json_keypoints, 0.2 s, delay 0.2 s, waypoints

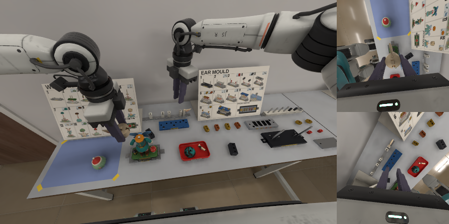R 543 -90 968, 0 0 -100, -88 -48 0, 27. L 377 137 975, 0 1 -100, 100 4 0, 50. Base. Head -5 48. Camera 149 -7 1316, 67 -6 -74, -9 -100 0
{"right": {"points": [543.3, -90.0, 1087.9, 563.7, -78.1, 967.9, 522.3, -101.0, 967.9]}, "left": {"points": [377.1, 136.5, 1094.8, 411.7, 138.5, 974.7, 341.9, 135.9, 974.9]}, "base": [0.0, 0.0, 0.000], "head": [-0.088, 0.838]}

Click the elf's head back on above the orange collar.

{"right": {"points": [578.0, -128.7, 1078.7, 601.1, -123.7, 958.7, 555.0, -134.2, 958.7]}, "left": {"points": [381.2, 89.2, 1070.1, 411.1, 90.3, 950.1, 351.2, 88.1, 950.1]}, "base": [-0.5, 0.0, 0.000], "head": [-0.086, 0.833]}
